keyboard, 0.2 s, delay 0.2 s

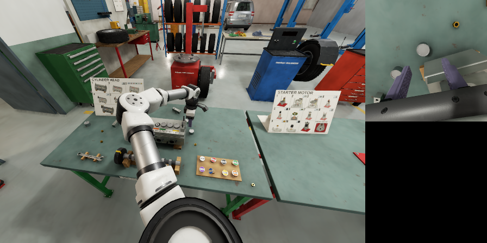R 55 558 576, 1 100 -2, -21 -2 -98, 57. Base. Camera 1477, 0 69 72, 100 0 0

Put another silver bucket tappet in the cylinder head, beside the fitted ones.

> f15 q1
